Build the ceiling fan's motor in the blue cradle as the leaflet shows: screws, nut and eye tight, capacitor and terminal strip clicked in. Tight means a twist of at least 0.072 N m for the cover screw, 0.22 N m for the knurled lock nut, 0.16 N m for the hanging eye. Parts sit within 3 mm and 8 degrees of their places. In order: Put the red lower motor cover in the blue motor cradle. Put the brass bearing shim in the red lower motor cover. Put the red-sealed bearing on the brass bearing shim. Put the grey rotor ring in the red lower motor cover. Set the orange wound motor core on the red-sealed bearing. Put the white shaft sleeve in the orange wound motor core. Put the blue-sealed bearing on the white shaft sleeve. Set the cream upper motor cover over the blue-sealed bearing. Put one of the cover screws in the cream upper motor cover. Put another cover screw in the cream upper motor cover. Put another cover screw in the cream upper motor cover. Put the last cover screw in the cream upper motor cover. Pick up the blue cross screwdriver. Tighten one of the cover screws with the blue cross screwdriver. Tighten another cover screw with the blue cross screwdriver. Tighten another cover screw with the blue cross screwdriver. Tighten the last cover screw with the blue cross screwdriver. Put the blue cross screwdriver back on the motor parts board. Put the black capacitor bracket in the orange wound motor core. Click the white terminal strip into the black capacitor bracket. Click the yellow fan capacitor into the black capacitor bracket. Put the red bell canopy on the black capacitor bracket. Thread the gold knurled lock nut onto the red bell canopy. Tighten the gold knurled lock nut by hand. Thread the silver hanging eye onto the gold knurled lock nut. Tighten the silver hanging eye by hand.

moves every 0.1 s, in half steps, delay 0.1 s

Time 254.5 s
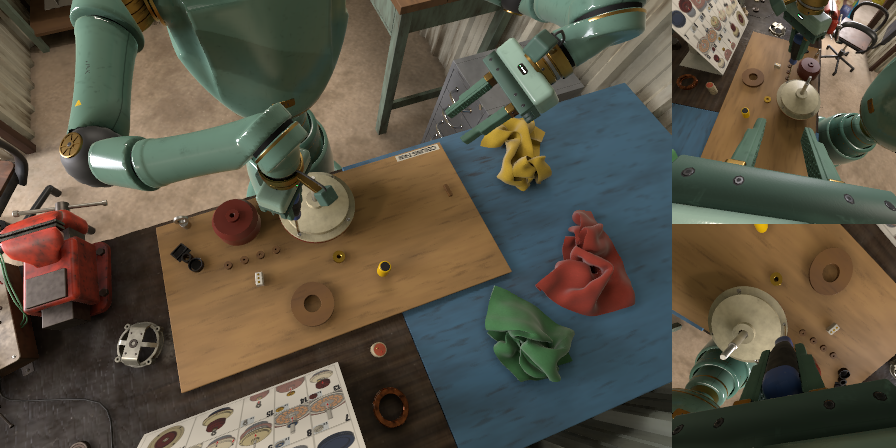C568 R480647321500600500474500403029e411608327 L551611342432570478469499595045e594604420

R498502502500418500500
R502504502500458502500
hold
R500498500500496500500
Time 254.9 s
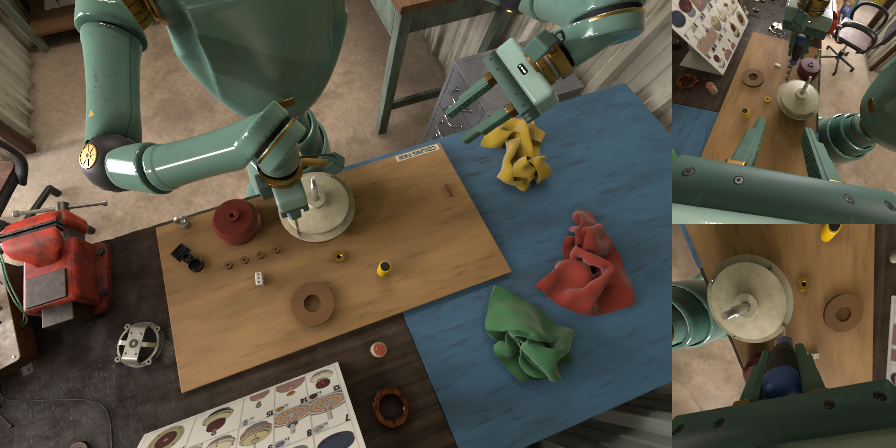C568 R480647322500600500533500406029e412615328 L551611342432570478469499595045e594603420

hold
hold
R500500502
R498504502
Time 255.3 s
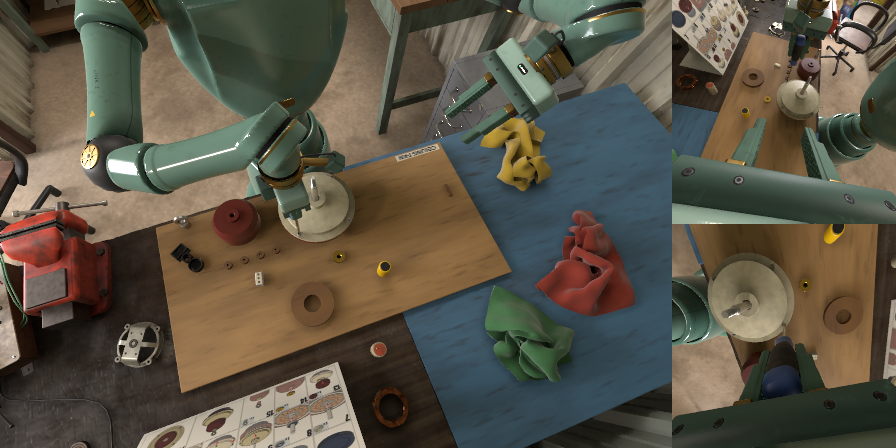C568 R480647322500600500535500406029e413615329 L551611342432570478469499595045e594603420

R498510502
R498512500
R500512500500508500500
R498512500500544500500
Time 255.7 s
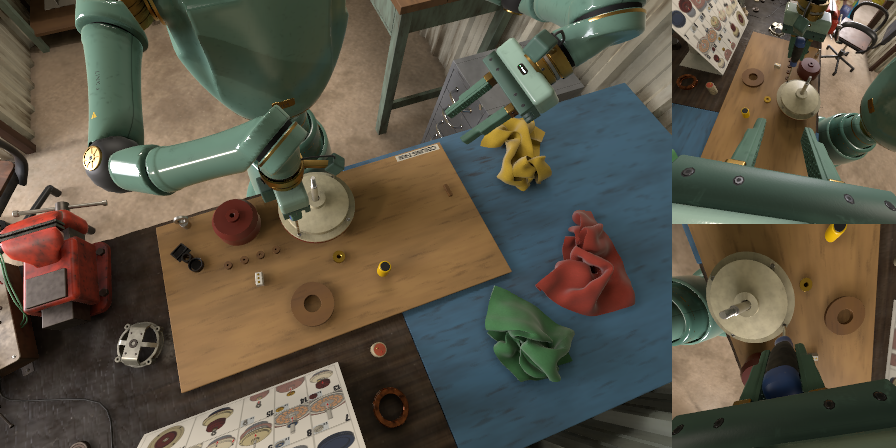C568 R480649322500600500535500406029e412617329 L551611342432570478469499595045e594603420

R498514498500584500500
R498512498500606500500
R500510496502610502500
R498510498502610502500
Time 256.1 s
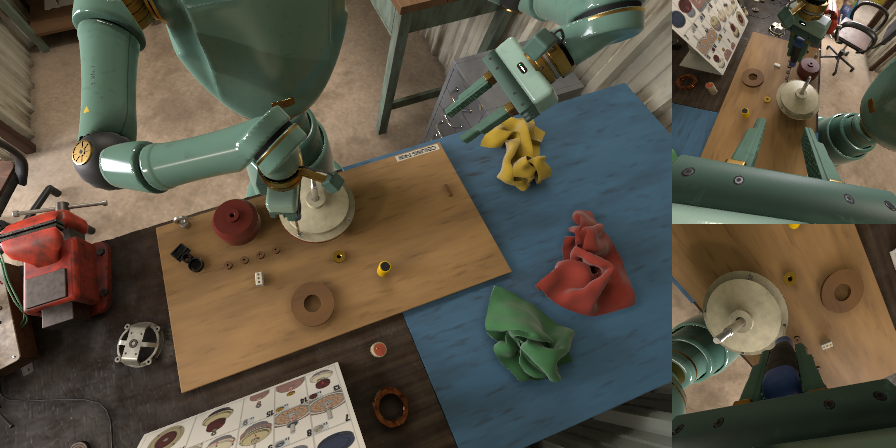C568 R480649322501600500485500401029e410612328 L550611343432570478469499595045e594603420

R494510498502610500500
R494508500500610500500
R496508498502610502500
R496510500502610502500
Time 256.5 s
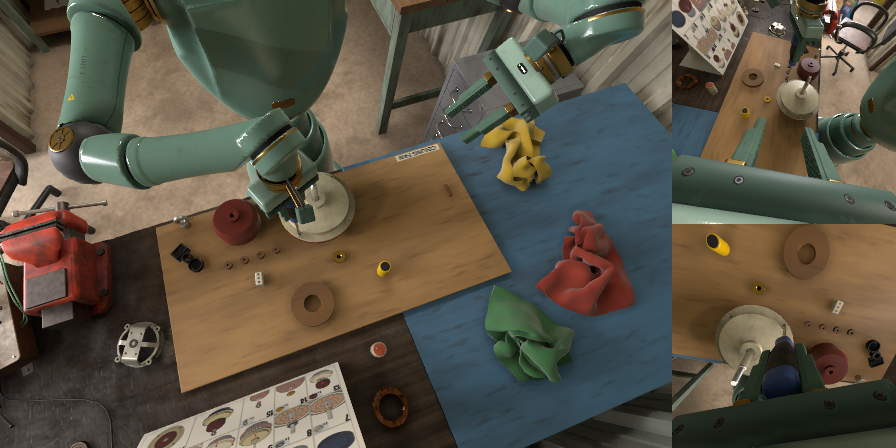C568 R480649321501600499420500441029e408604326 L550611342432570478469499595045e594604420

R492510502502612500500
R492508502502610500500
R496508500504608502500
R496510504502610502500
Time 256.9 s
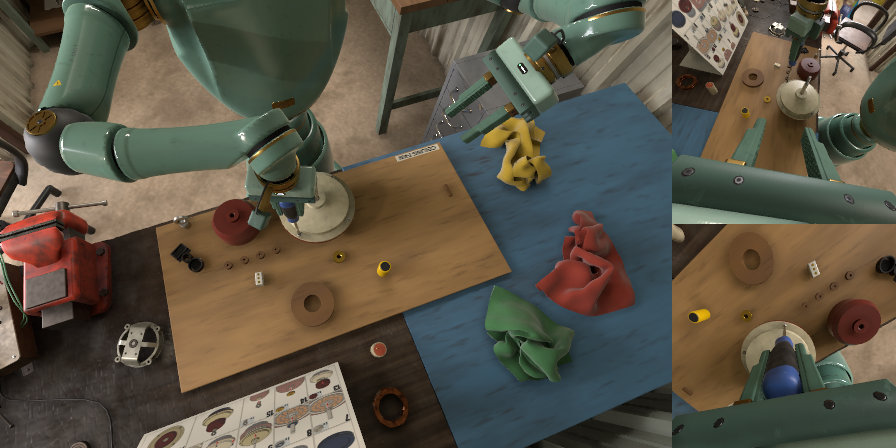C568 R479649321502600499401502516029e406596326 L551611343432570478469499595045e594603420

R494510504502610502500
R494510504502610500500
R496508504502608502500
R496508506502610502500
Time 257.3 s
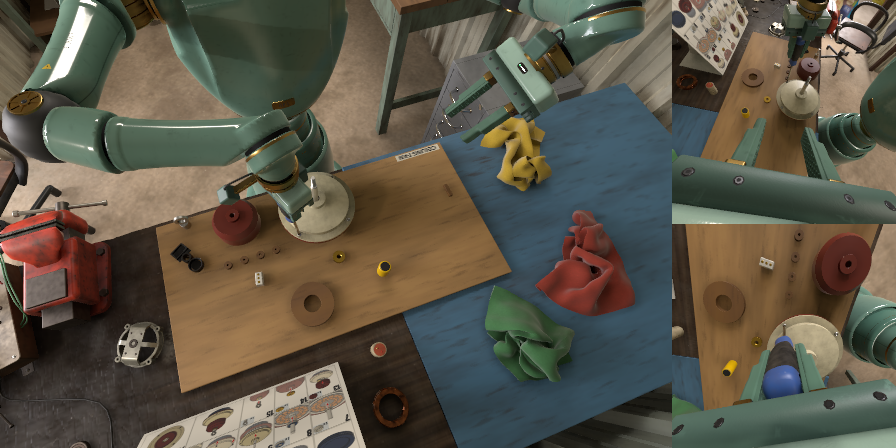C568 R478649321501600499442501582029e406589326 L551611343432570478469499595045e594603420

R498510506502612502500
R498510504502610502500
R498510504502610502500
R496508504502610500500
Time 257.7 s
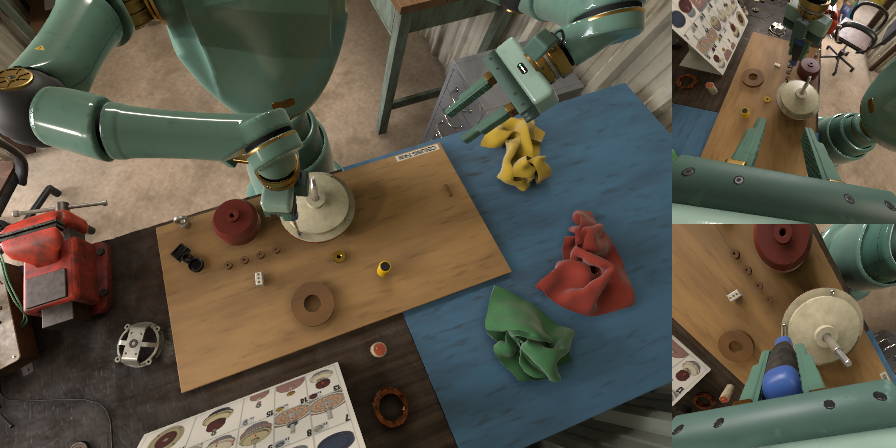C568 R479649322501600499527500596029e408579328 L551611343432570478469499595045e594603420

R496508504502610500500
R498508502502610502500
R502508502502610504500
R502508504500610504500
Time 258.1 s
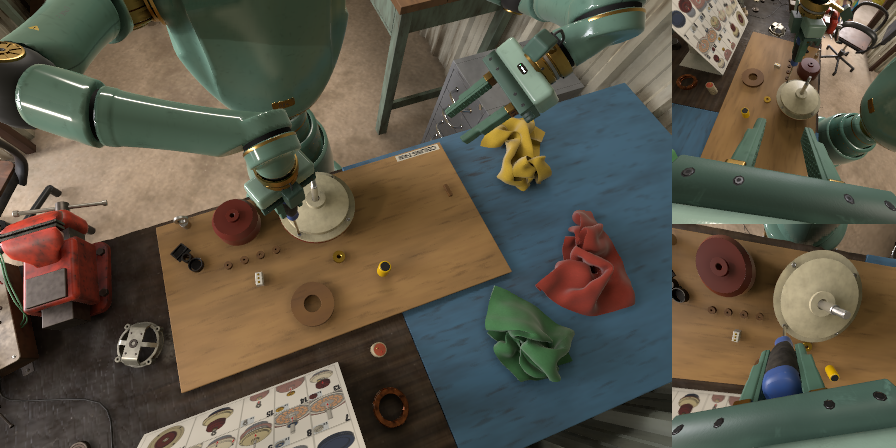C568 R479649322502600500582499557029e409574329 L551611342432570478469499595045e594603420

R498508502500610502500
R498508502500612502500
R498508502500610502500
R498508502500610502500
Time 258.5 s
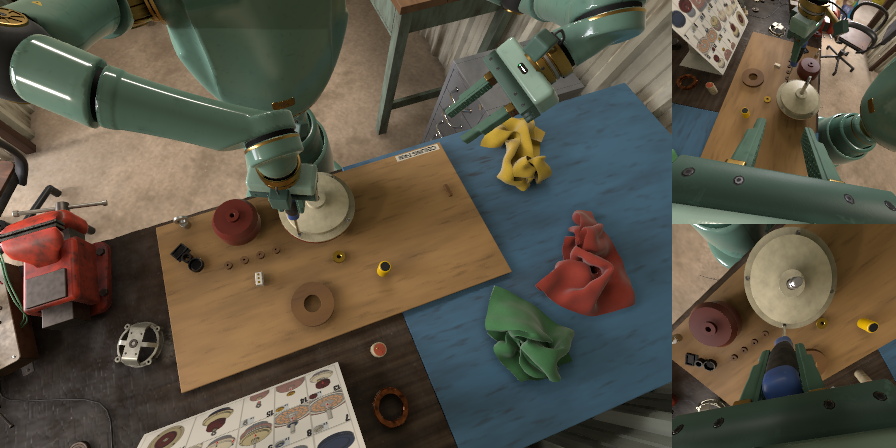C568 R480649322502600500598498481029e413566332 L551611342432570478469499595045e594603420

R496506498502610502500
R498506496502610504500
R498506496502604504500
R496506500500566504500
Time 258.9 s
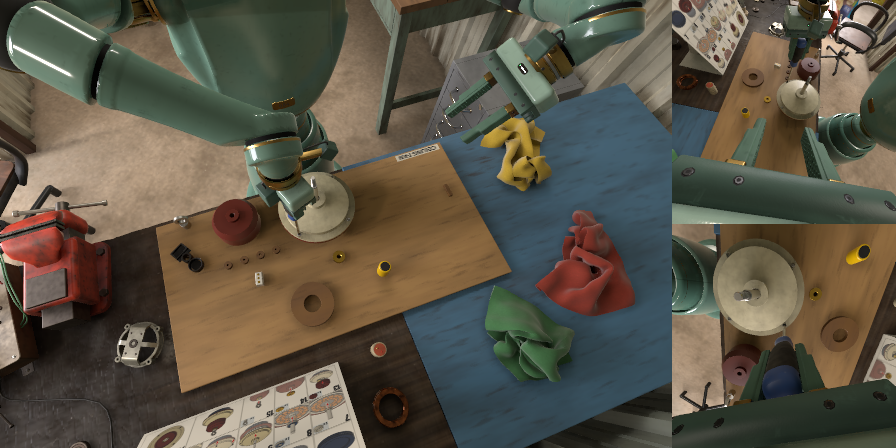C568 R480649322502600500556499417029e417558336 L551611342432570478469499595045e594603420

R496506500500526504500
R494506500500506504500
hold
hold
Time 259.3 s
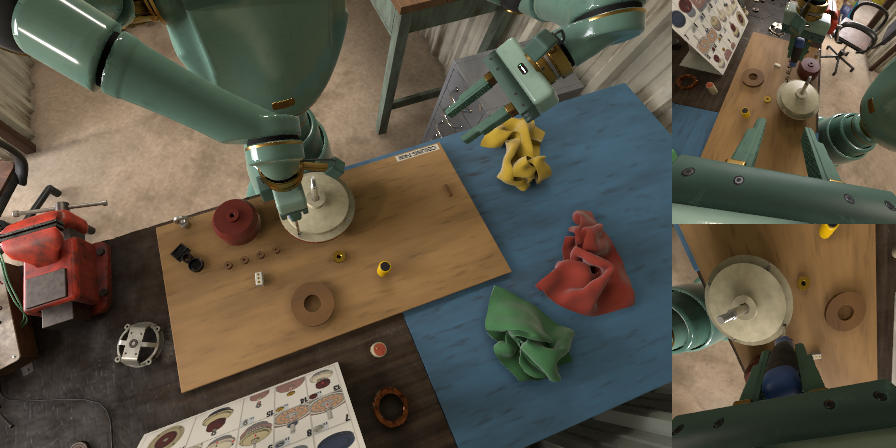C568 R481649322502600500529499404029e420556338 L551611342432570478469499595045e594603420

R498492500500500502500
R496486502500492504500
R494486502500452504500
R496494504500410502500
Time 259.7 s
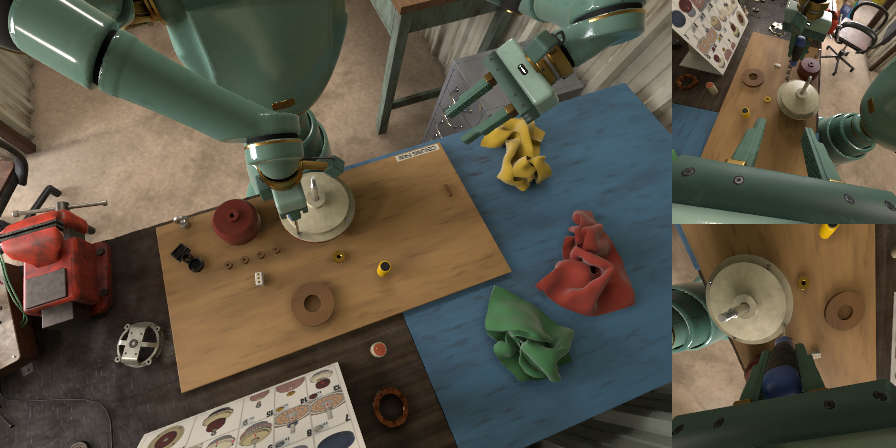C568 R480648322501600500531500405029e420555339 L551611342432570478469499595045e594603420

R496500506500388500500
R496500504500384500500
R496498502502382500500
R496498500502384500500
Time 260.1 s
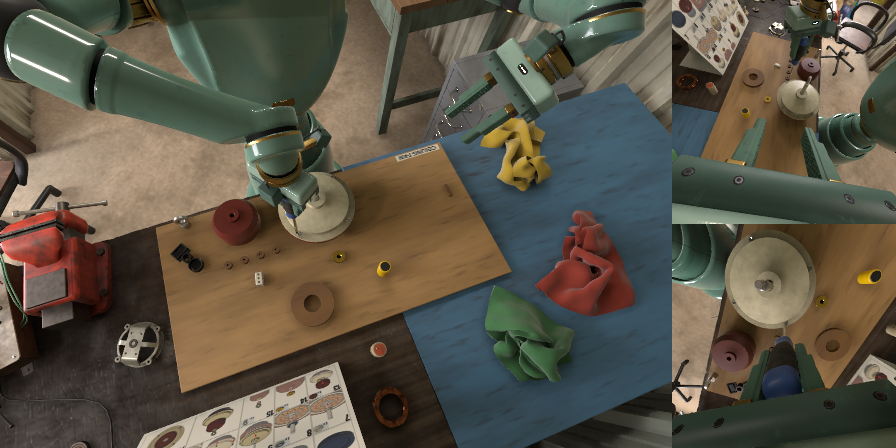C568 R479647323500600499587500451029e414562334 L551611342432570478469499595045e594603420

R496500502500384500500
R496500500500384500500
R496500500500382500500
R496500500500382500500e488536488
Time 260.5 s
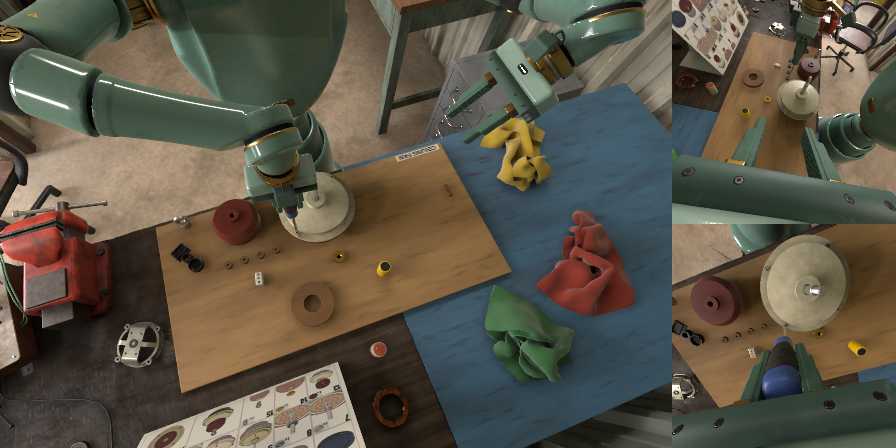C568 R479647322500600500594500533029e409571330 L551611342432570478469499595045e594603420

R498498498500382500500
R502498498500382502500
R500498496500384500500
R498500498500384500500
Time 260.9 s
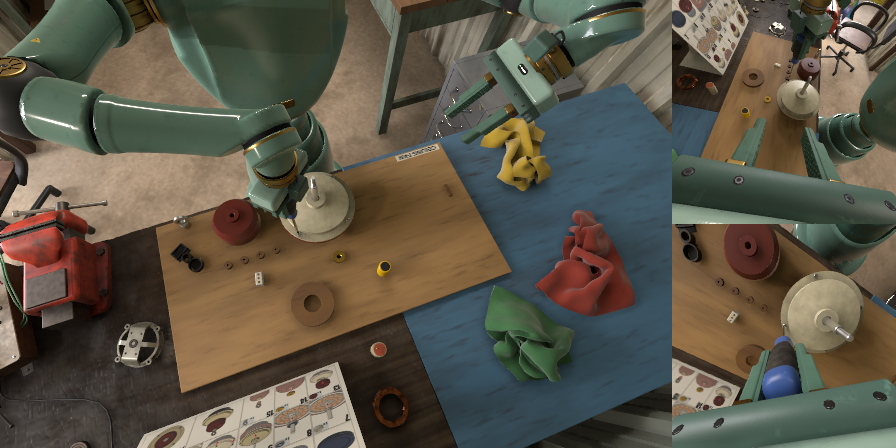C568 R478647322500600500536500593029e407579327 L551611342432570478469499595045e594604419

R500500496500382500500
R502498498498384500500
R502498500498384500500
R502498498500382500500
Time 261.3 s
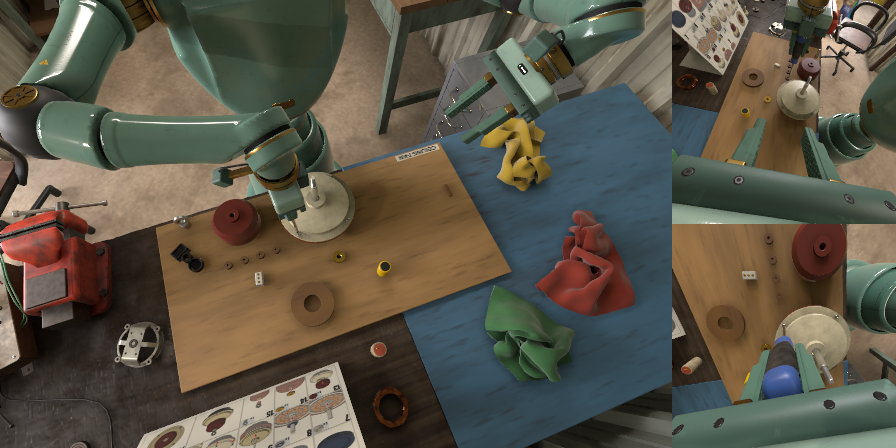C568 R478647321500600500454500589029e406588326 L551611342432570478469499595045e594604419

R502500498500382500500
R504500500500384500500
R504498502498382500500
R504498502498388500500
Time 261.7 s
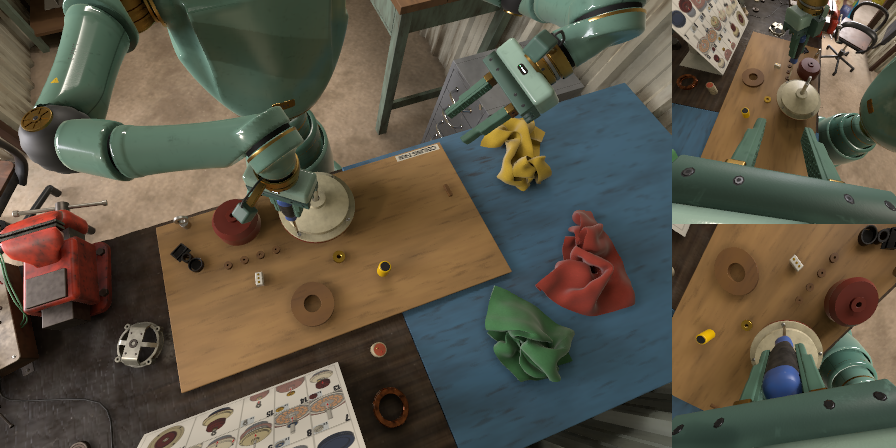C568 R479647321500600500403500523029e407596326 L551611342432570478469499595045e594604419

R504502500500424500500
R500504500500460500500
hold
R500500500500496500500
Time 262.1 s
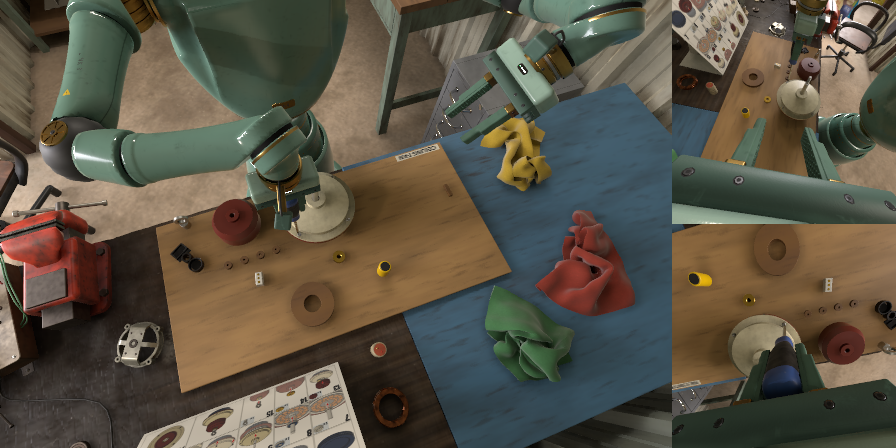C568 R479648321500600500406500466029e408601326 L551611342432570478469499595045e594604419

hold
hold
hold
R500502502
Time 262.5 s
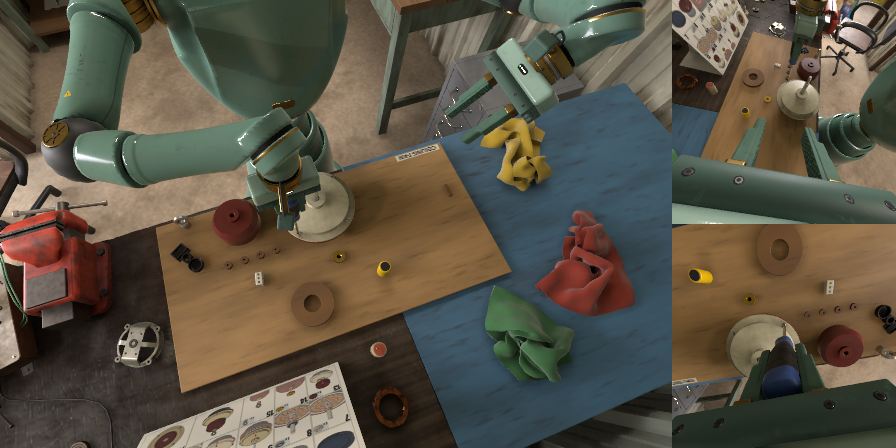C568 R479648320500600500407500464029e408602326 L551611342432570478469499595045e594604419

R504508500
R504512500
R500512500500508500500
R496512504498544498500
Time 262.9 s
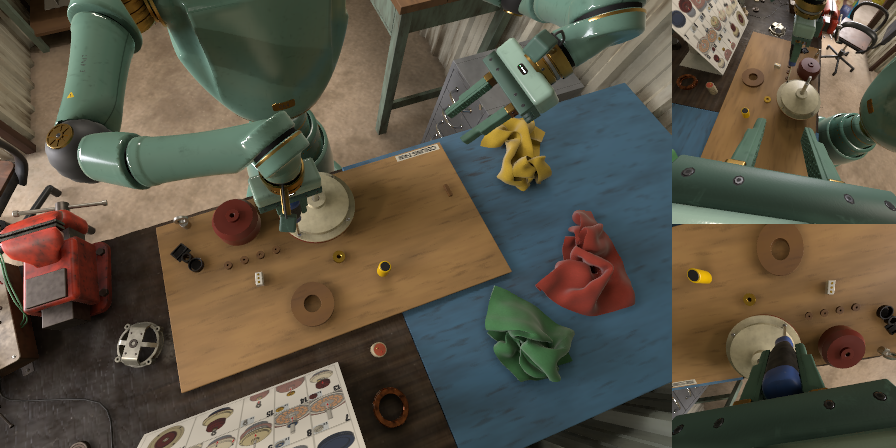C568 R480649320499600500407500464029e409603326 L551611342432570478469499595045e594604419

R494514500500584498500
R496512500502604500500
R496512500502610500500
R496510504500612500500
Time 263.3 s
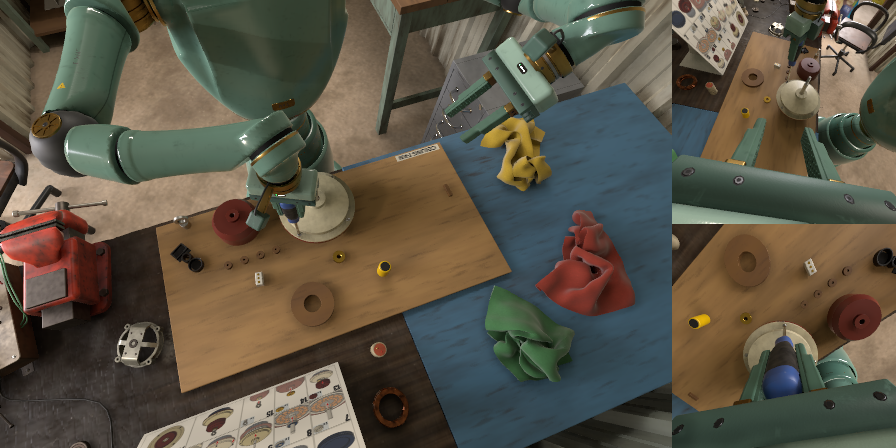C568 R479649320500600500403500523029e408598326 L550611342432570478469499595045e594604419

R498510504500610500500
R498508502502610500500
R498508502502610500500
R496508506500610498500
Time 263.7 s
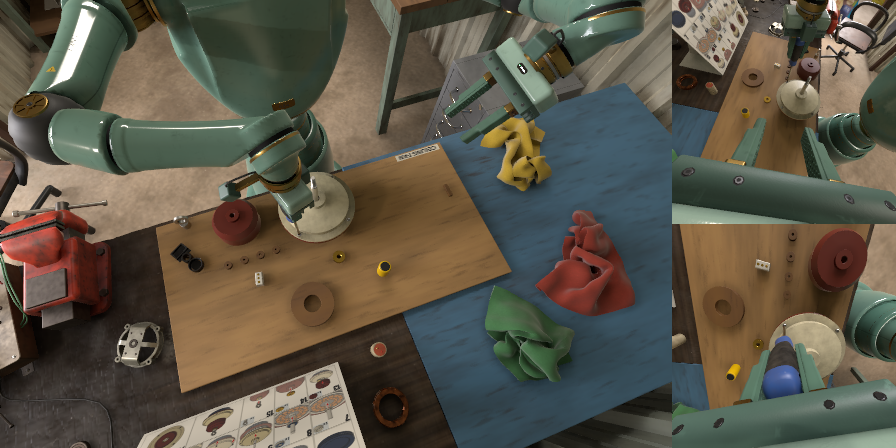C568 R479649321500600500448500586029e407590326 L551611342432570478469499595045e594604419

R496508506500610498500
R500508502502612500500
R500508504502612500500
R500508506500612500500
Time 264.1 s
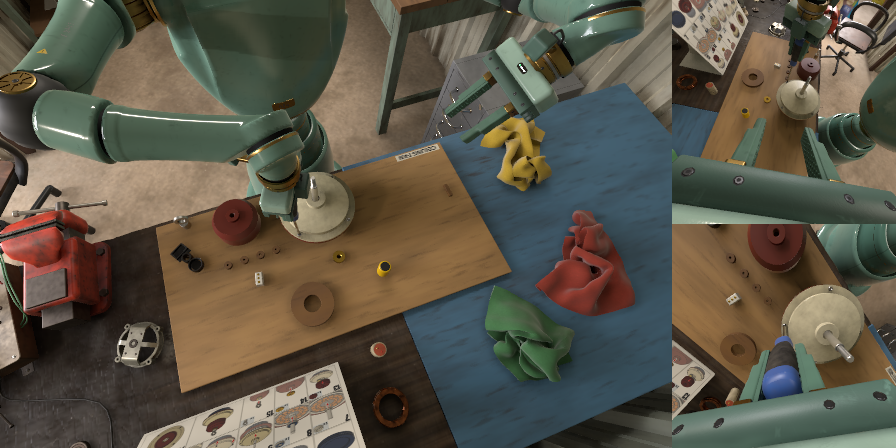C568 R479649321500600500525500597029e408583327 L551611342432570478469499595045e594604419

R500508504500610500500
R502508504500610500500
R500508504500610500500
R500506502500610500500
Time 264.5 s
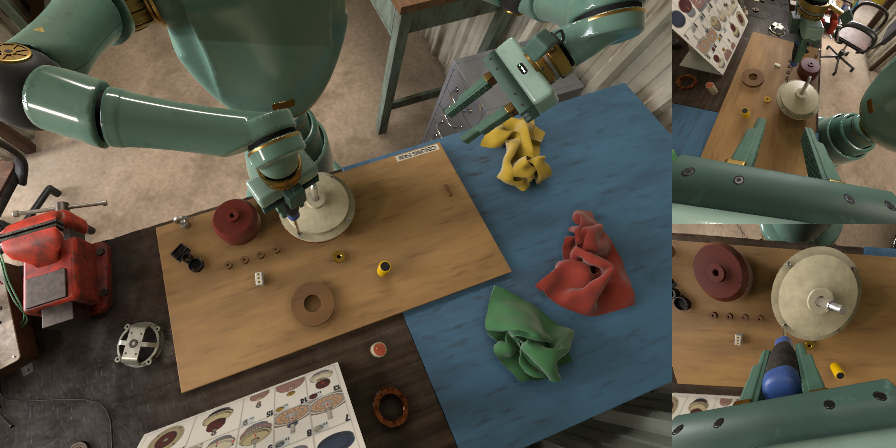C568 R479649322500600499586500550029e410575329 L551611342432570478469499595045e594604419

R502506502500610500500
R500506500500610500500
R500506500500610500500
R500506498500610500500
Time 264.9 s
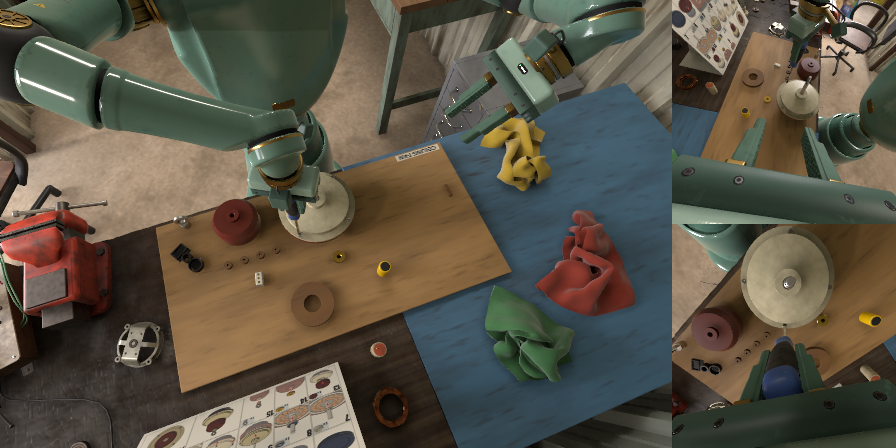C568 R480649322501600500596499474029e413567332 L551611342432570478469499595045e594604419

R500506498500610502500
R500506498500610502500
R498506498500604502500
R498506498500566502500
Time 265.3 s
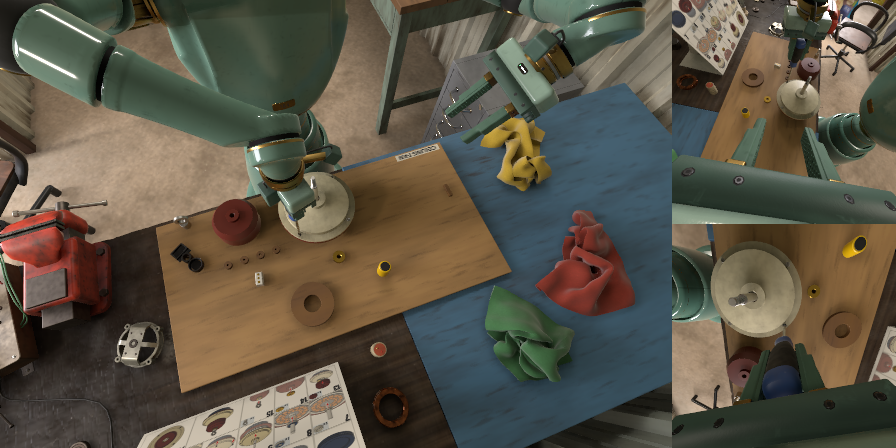C568 R481649322501600500549500413029e417560336 L551611342432570478469499595045e594604419

R496506498500526502500
hold
R496506500
R498498500500500500500
